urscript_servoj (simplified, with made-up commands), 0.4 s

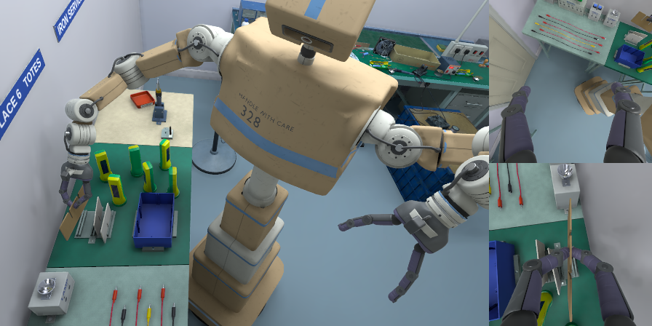R joints 21 53 -31 74 -46 -12 136, 455 -434 175, 49 23 -84, 48 -88 4, 0, tips 0 -7 145, 0 6 146. L joints 31 116 9 144 -60 33 -136, 278 337 566, 42 -27 -87, -44 -90 7, 126, tips 0 75 146, 0 -74 147. Torso joints 735. Base. Camera 669 205 1076, -61 -27 -74, -56 81 17
right: servoj([0.3725, 0.9337, -0.5405, 1.2910, -0.7955, -0.2121, 2.3735])
right: rq_move(255)
right: set_thumb([0.000, -0.007, 0.145])
right: set_index([0.000, 0.006, 0.146])
left: servoj([0.5360, 2.0185, 0.1618, 2.5085, -1.0519, 0.5822, -2.3663])
left: rq_move(0)
left: set_thumb([0.000, 0.075, 0.146])
left: set_index([0.000, -0.074, 0.147])
set_torso([0.735])
set_base([0.000, 0.000, 0.0000])

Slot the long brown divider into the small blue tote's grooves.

right: servoj([0.1877, 1.0036, -0.4945, 1.5985, -0.7452, -0.3096, 2.4889])
right: set_thumb([0.000, 0.015, 0.131])
right: set_index([0.000, -0.029, 0.122])
left: servoj([0.5383, 2.0184, 0.1615, 2.5088, -1.0525, 0.5835, -2.3659])
set_base([0.000, 0.000, 0.0003])
